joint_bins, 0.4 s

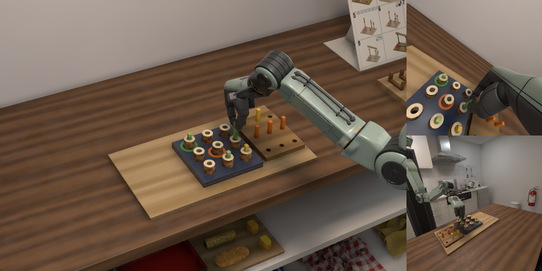R joints -25 7 106 -19 -81 29, 582 184 110, 0 0 -100, 99 -11 0, 0, tips 20 44 148, 22 69 150, 8 53 81, -13 50 72. Torso joints 744. Camera -551 975 1174, 66 -41 -63, -50 -87 3

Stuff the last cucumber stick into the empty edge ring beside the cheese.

128 124 116 127 143 133 0 128 128 128 128 128 128 128 128 128 128 128 128 128
